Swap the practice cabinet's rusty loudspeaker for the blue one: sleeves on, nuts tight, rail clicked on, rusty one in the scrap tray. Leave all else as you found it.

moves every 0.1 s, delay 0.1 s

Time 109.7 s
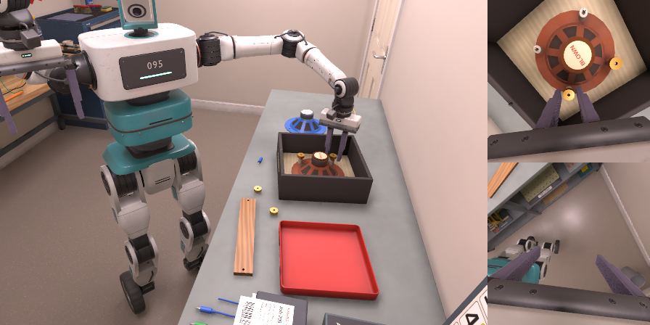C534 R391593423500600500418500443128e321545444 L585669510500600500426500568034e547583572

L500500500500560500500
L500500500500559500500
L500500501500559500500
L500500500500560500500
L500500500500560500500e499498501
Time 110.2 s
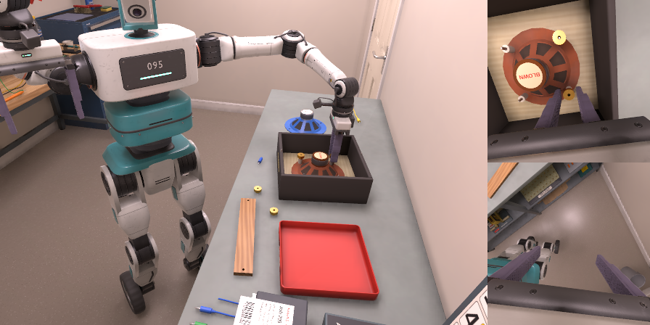C534 R391593423500600500418500443128e321545444 L585668510500600500529500596034e547584573

L500500500500559500500
L500500500500559500500
L500500500500560500500
L500500500500560500500
L500500500500559500500e500499499
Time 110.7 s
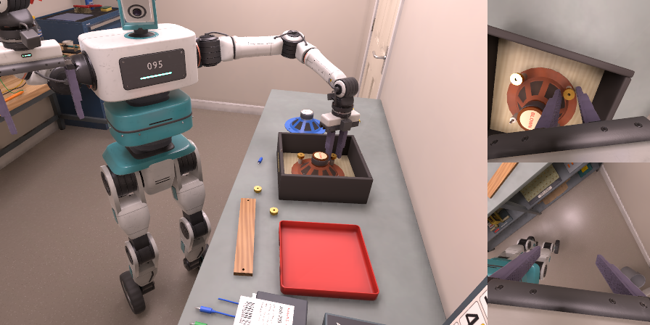C534 R391593423500600500418500443128e321545444 L585668510500600500600500504034e546584573

L500500500500559500500
L501500500500560500500
L500501501500560500500
L500500500500559500500e500499499
L500500500501559500500
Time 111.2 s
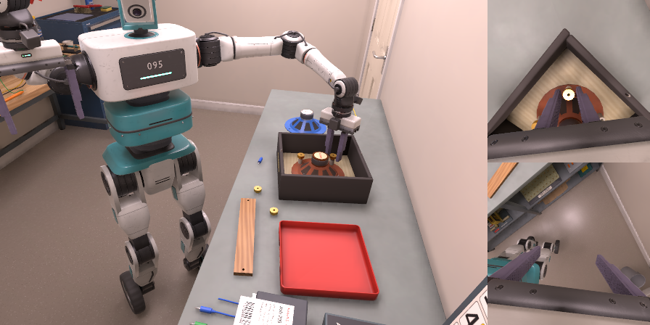C534 R391592423500600500418500443128e321545444 L585669510500600500548500412034e546584573

L500500499500560500500
L500500500500559500500
L500500501500552500500
L500500500500543500479
L500500500500528500500e500498498
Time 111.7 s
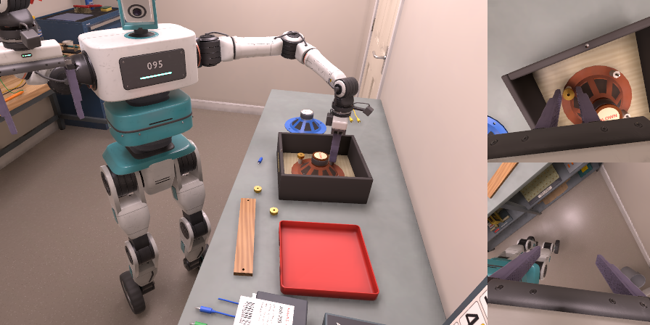C534 R391593423500600500418500443128e321545444 L585668510500600500451500413034e546585573

L500500500500513500500
L500500500500505500500
L500500500
hold
hold
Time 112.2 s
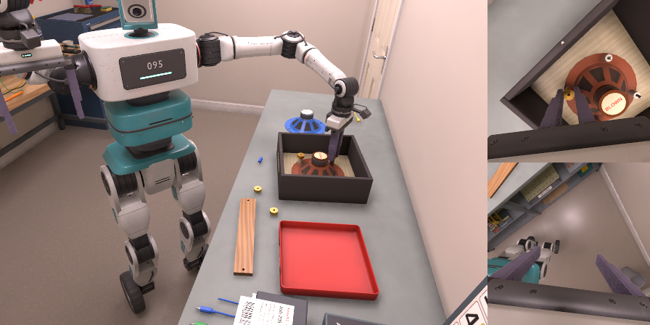C534 R391593423500600500418500443128e321545444 L585668510500600500441500419024e546584573

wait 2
L500500500500488500500
L500500500500474500500
L500500500500459500500
L500500500500447500500
L500500500500442500500e500498498
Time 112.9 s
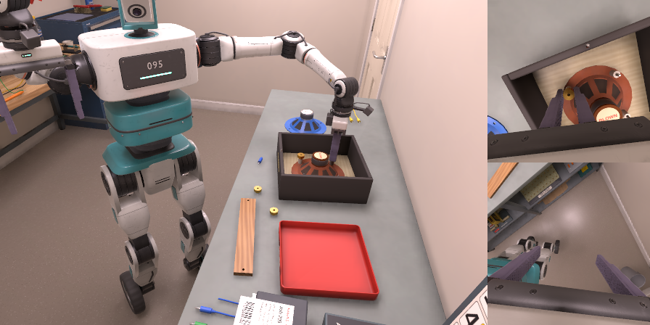C534 R391593423500600500418500443128e321545444 L585668510500600500494500400024e546585573

L500500500500441500500
L500500500500440500500
L500500500500440500500
L500500500500441500500
L500500500500441500500e500497498
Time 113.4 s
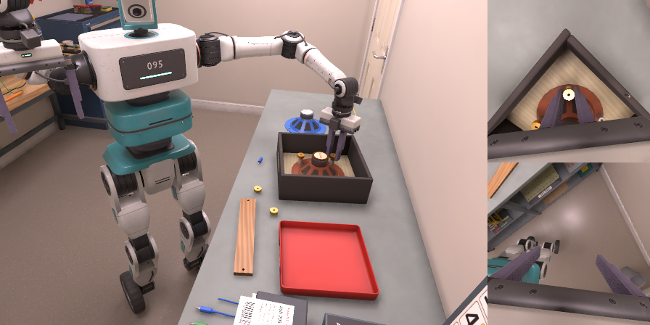C534 R391593423500600500418500443128e321545444 L585668510500600500587500451024e546584573

L500500500500440500500
L500500500500440500500
L500500500500440500500
L500500500500440500500
L500500500499441500500e500498499
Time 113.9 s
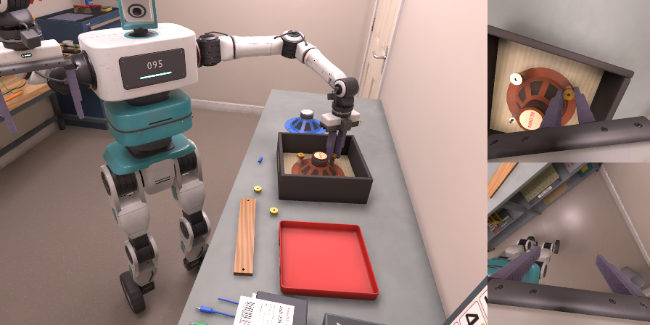C534 R391593423500600500418500443128e321545444 L585668510500600500582500558024e547584573

L500500500499441500500
L500500500500440500500
L500500500500440500500
L500500500500440500500
L500500500500440500500e500497498
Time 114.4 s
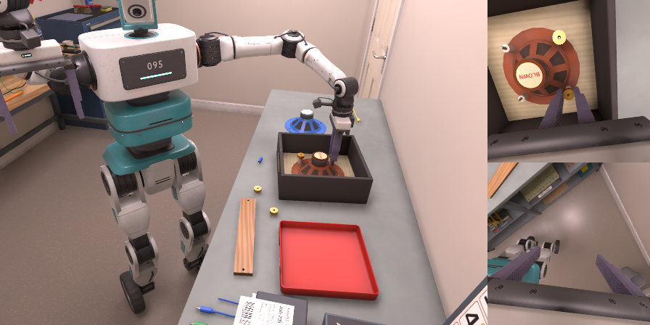C534 R391593423500600500418500443128e321545444 L585668510500600500473500596024e547584573

L500499500499441500500
L500499499499441500500
L500499500500440500500
L500499500500442501500
L500498500500454501500
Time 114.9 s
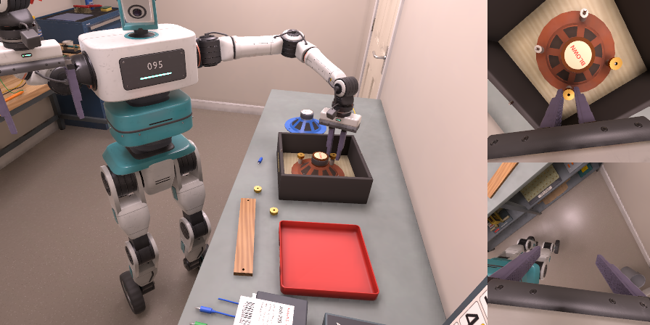C534 R391593423500600500418500443128e321545444 L585668510500600500402500521024e546583573

L500498500500468500500e500496499
L500499500500483500500
hold
hold
hold
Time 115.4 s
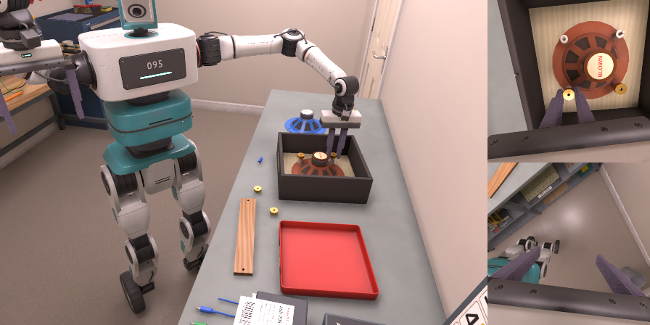C534 R391593423500600500418500443128e321545444 L585667510500600500400500499024e546582573

L500486500
L498471499500502500500
L490459497500514500500
L480455494501528500500
L469467489501541500500
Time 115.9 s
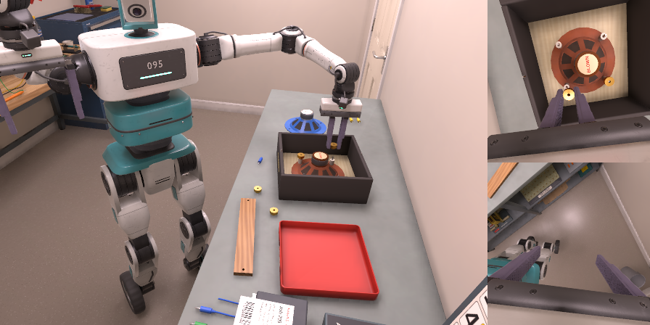C534 R391592423500600500418500443128e321545444 L579649508501600500404501529024e546579576

L461485487500550500500
L458496486500553501500
L457499486500553501500e500496498
L456500485500553501500e501495494
L455500485500553500500e502497492
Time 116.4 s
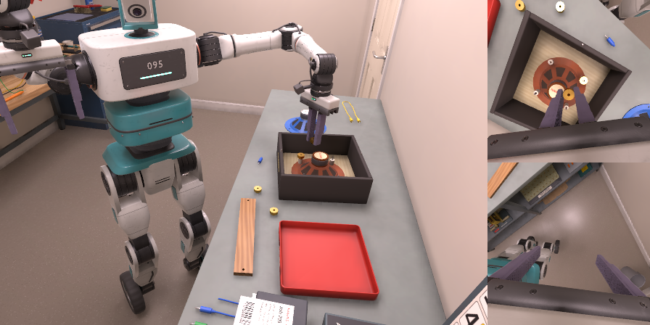C534 R391593423500600500418500443128e321545444 L558647501500600500463500593024e545578575

L455501486500554500500e502496489
L456501486500554501500
L457500485500553501500
L457500485500553501500
L457501485500553501500
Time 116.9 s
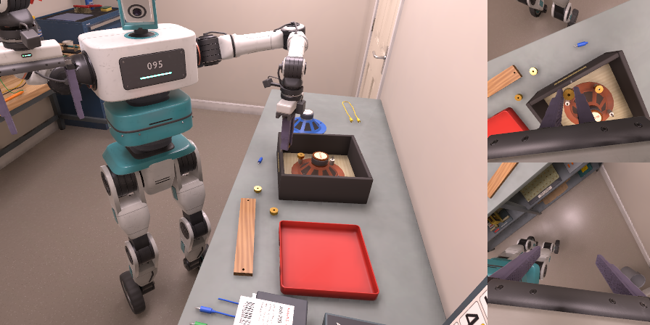C534 R391593423500600500418500443128e321545444 L534648493500600500559500580024e547576566

L457504486500553501500e501493473
L463515488500553500500
L471527490500553500500
L482541494500551501500
L493549498499545501500
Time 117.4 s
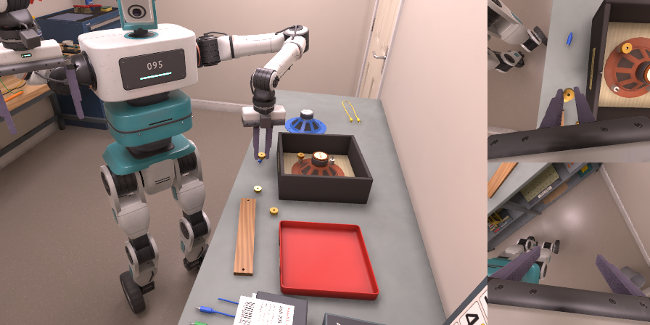C534 R391593423500600500418500443128e321545444 L516659487500600501600500494024e548578553

L498549500499529501500e501518493
L500542500499513500500e500513492
L501528500
L500515500500501500500
L500506500
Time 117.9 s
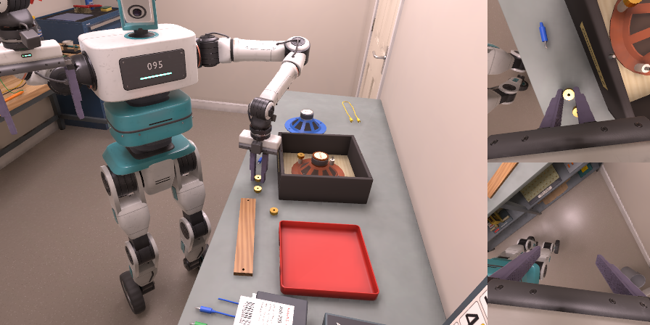C534 R391593423500600500418500443128e321545444 L516678487500600500594500466024e548585549

L500502500500500500510
hold
L500500500
hold
hold
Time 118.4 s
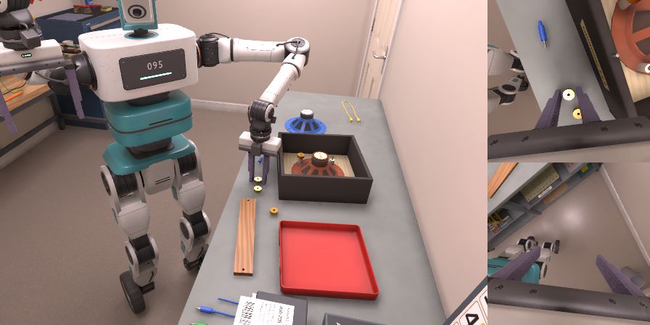C534 R391593423500600500418500443128e321545444 L516679487500600500594500466034e548585549

hold
L500487500
L500471500500502500500
L500456500500515500500
L502448501500530500500
L510447506500542500500
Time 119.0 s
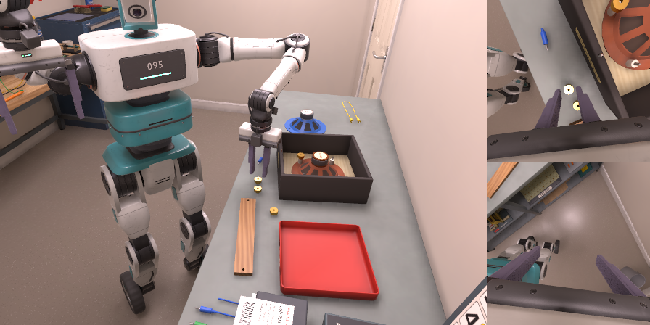C534 R391593423500600500418500443128e321545444 L516661487500600500584500446034e548579553

L520454512500549500500e498485526
L531471520501551500500e498494533
L540487525501550499500e497504538
L544497527501549500500e496510538
L545500528501548500500e494511534
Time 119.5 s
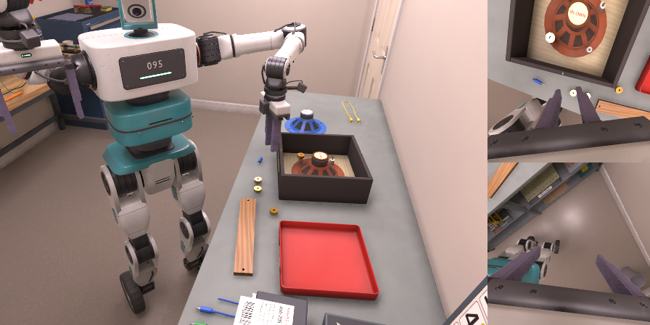C534 R391593423500600500418500443128e321545444 L533647498500600500507500400034e546578572

L545501528500548499500e492509532
L546503528500549499500
L539507524501538499500
L527513517501521499500
L514512509500509499500
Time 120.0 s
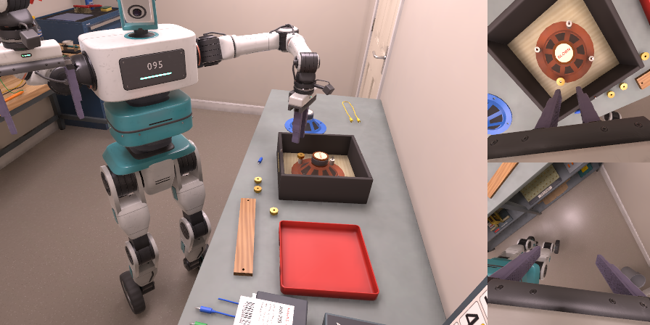C534 R391592423500600500418500443128e321546444 L554651511499600500440500420034e542582585

L505506503500503499500
hold
hold
hold
hold
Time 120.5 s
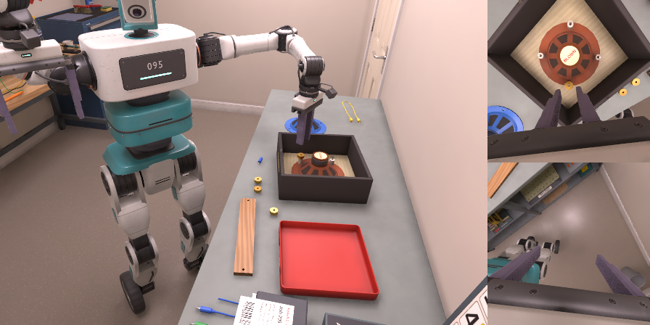C534 R391593423500600500418500443128e321545444 L556652512500600500438500421034e542583586

L500514500500508500500
L500528500500517500500
L500534500500521500500
L500532500500520500500
L500523500500513500500
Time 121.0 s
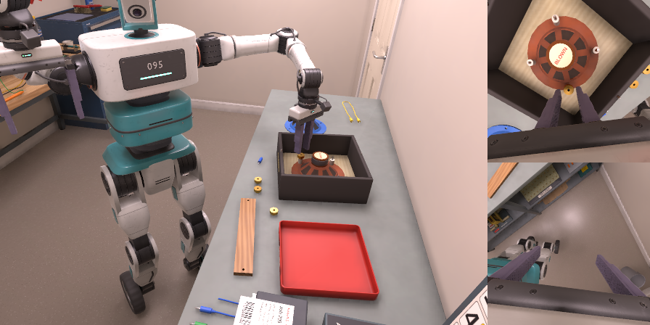C534 R391593423500600500418500443128e321545444 L556665512500600500419500442034e543585585

L500513500
L501506500
L500503500500500500479
L500501500
hold
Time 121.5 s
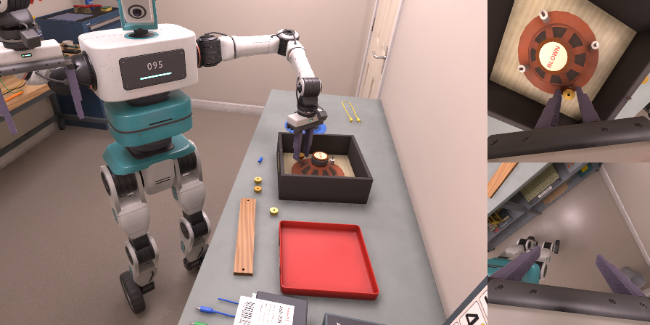C534 R391593423500600500418500443128e321545444 L556669512500600500416500445034e543585584

hold
L500500500
hold
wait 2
L500500500500488500500
L500500500500474500500
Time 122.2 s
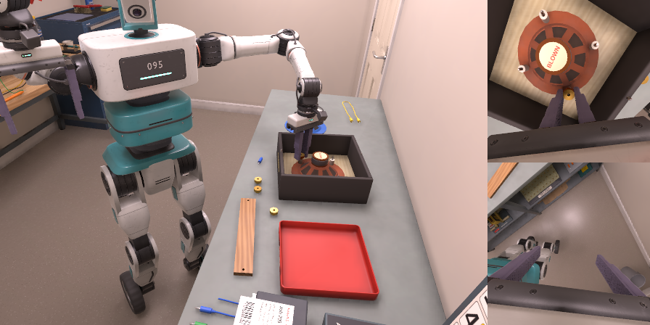C534 R391593423500600500418500443128e321545444 L556669512500600500420500440025e543585584

L500500500500459500500
L500500500500447500500e499498500
L500500500500441500500
L500500500500440500500
L500500500500441500500
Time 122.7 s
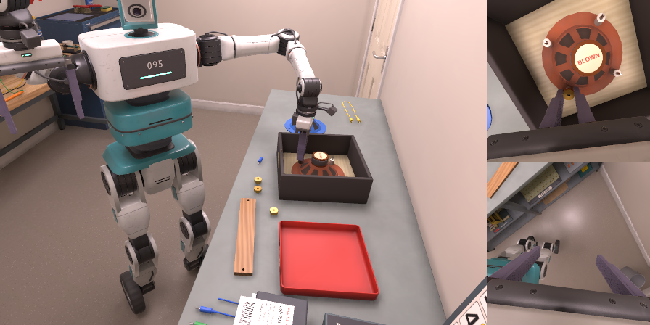C534 R391593423500600500418500443128e321545444 L556669512500600500492500400024e543585584

L500500500500441500500
Re500500501 L500500500500440500500e500497499
L500500500500440500500
L500500500500441500500
L500500500500441500500
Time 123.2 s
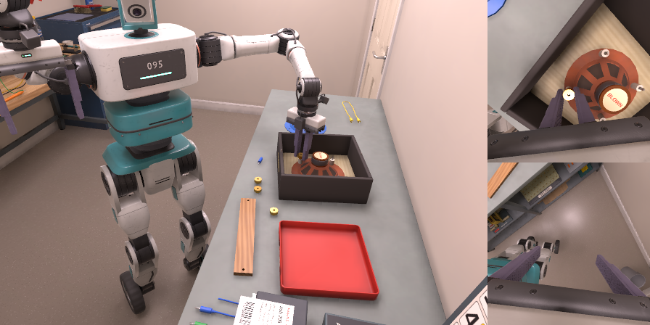C534 R391593423500600500418500443128e321545444 L556669512500600500586500449024e543585584

L500500500500440500500
L500500500500440500500
L500500500500440500500
L500500500500440500500e499499499
L500500500500441500500
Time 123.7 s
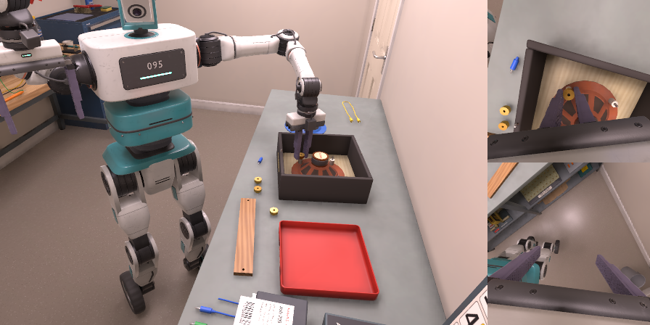C534 R391593423500600500418500443128e321545444 L556669512500600500583500556024e543585584

L500500500500441500500
L500500500500440500500
L500500500500440500500
Re500500501 L500500500500440500500e500497500
L500500500500440500500
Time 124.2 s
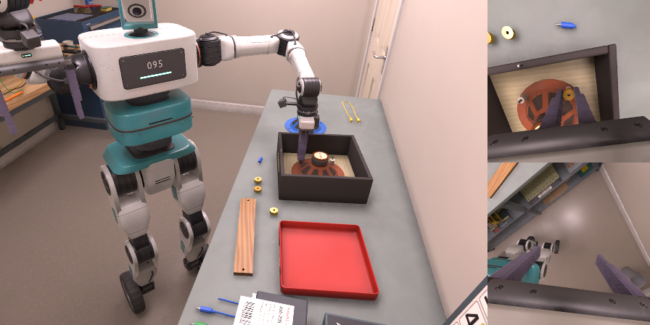C534 R391593423500600500418500443128e321545444 L556669512500600500486500599024e543585584

L500500500500441500500
L500500500499443500500
L500500500499453500500
L500500500500468500510
hold
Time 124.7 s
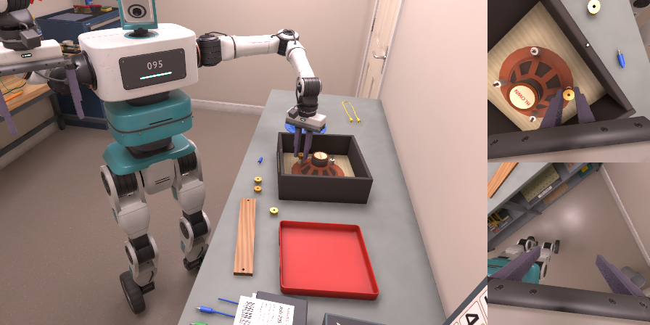C534 R391593423500600500418500443128e321545444 L556669512500600500410500543024e543586584

L500500500500503500500
L500500500500528500500
L500500500500549500500
Re501500500 L500500500500558500500e500497500
L500500500500559500500
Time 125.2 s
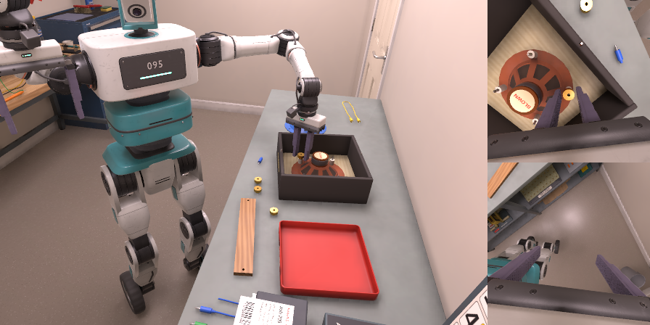C534 R391593423500600500418500443128e321545444 L556669512500600500436500577034e543585584

L500499499500560500500
L500500500500560500500
L501500500499559500500
L500500501500559500500
L500500500500560500500e499498499
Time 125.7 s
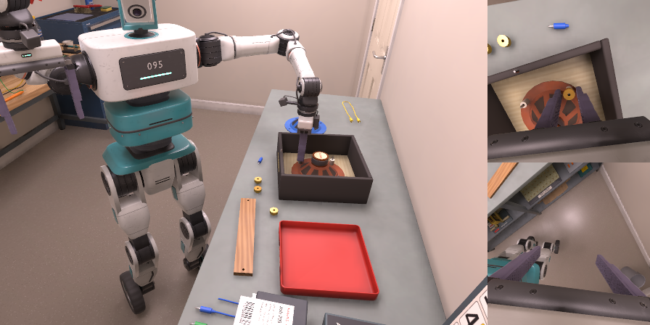C534 R391593423500600500418500443128e321545444 L556669512500600500541500591034e543586584

L500500499500560500500
L500500500500559500500
L500500500500559500500
L500500500500560500500
L500500500500560500500
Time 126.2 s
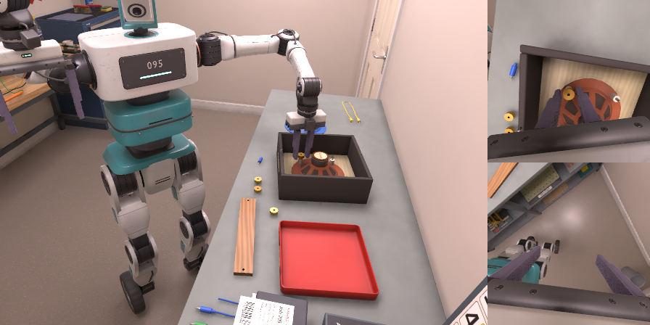C534 R391593423500600500418500443128e321545444 L556669512500600500600500502034e543586584

Re500500501 L500500500500559500500e500497500
L500500500500559500500
L500499500500560500500
L500500501500560500500
L500501500500559500500
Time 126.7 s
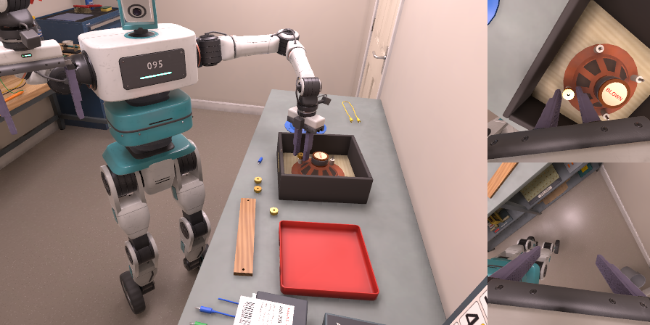C534 R391593423500600500418500443128e321545444 L556669512500600500545500411034e543585584

L500501500500559500500
Re501500500 L500500500500560500500e501497499
L500500500501558500500
L500499499500552500500
L500500500500543500479
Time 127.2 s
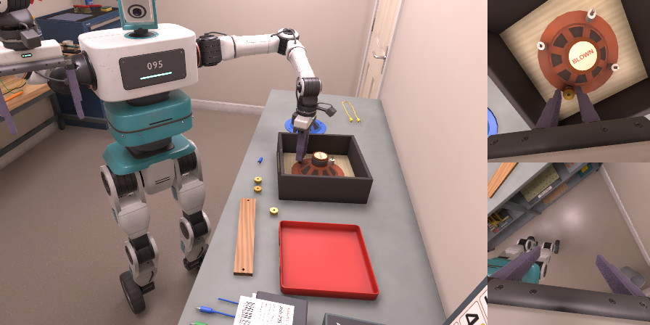C534 R391593423500600500418500443128e321545444 L556669512500600500435500424034e543585584

L500500501500528499500
L500500501500514499500
L500500500500505500500
hold
hold
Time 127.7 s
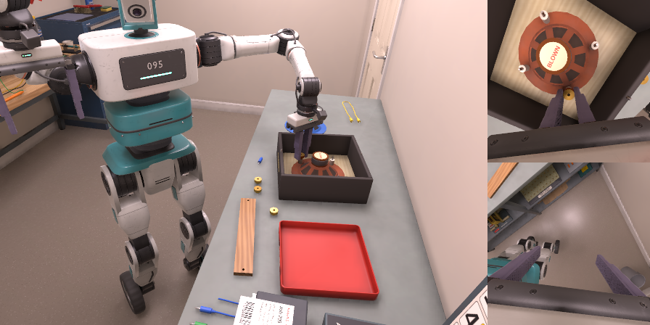C534 R391593423500600500418500443128e321545444 L556669512500600500416500445024e543585584

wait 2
L500500500500488500500
L500500500500474500500
L500500500500459500500
L500500500500448501500
L500500500500442501500
